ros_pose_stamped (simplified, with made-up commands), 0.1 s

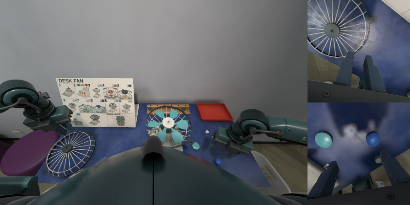R 252 -293 906, -11 6 -99, -47 -88 0, 72. L 308 360 991, -1 1 -100, 33 -95 -1, 19. Base. Head 0 48. Camera 108 0 1388, 67 0 -74, 0 -100 0
right_pose: {position: {x: 0.2520, y: -0.2928, z: 0.9062}, orientation: {x: -0.969, y: 0.239, z: 0.063, w: 0.018}}
right_gripper: {position: 0.0718}
left_pose: {position: {x: 0.3084, y: 0.3596, z: 0.9913}, orientation: {x: -0.986, y: -0.166, z: 0.004, w: 0.004}}
left_gripper: {position: 0.0188}
base: {forward: 0.0000, left: 0.0000, turn_left: 0.000}
head: {pan: -0.002, tilt: 0.839}

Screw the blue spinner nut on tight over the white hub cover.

right_pose: {position: {x: 0.2372, y: -0.3132, z: 0.8772}, orientation: {x: -0.983, y: 0.170, z: 0.067, w: 0.012}}
left_pose: {position: {x: 0.3087, y: 0.3595, z: 0.9915}, orientation: {x: -0.986, y: -0.166, z: 0.004, w: 0.004}}
base: {forward: 0.0001, left: 0.0001, turn_left: 0.000}
